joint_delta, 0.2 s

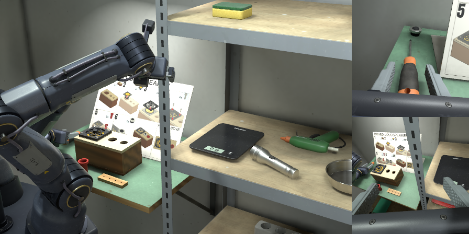R joints 5 -37 -10 105 23 70 128, 298 -283 480, 72 48 -50, 51 -86 -9, 110. L joints -15 80 -64 113 -7 -76 -136, 560 389 35, 94 17 -31, 18 -98 0, 50. Torso joints 480. Base. Camera -610 -1095 876, 72 57 -39, 62 -79 -2

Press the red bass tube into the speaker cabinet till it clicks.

L510515509477513510497500 B500500500
